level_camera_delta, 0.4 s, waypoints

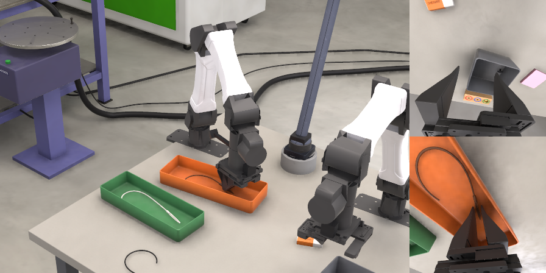R 72 1038 1504, -1 100 0, 79 1 61, 15. L 301 941 1139, -2 100 -2, 83 1 -55, 75. Camera 1055, 1 51 86, 100 -1 0

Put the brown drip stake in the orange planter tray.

R499436504501500501511 L500500500
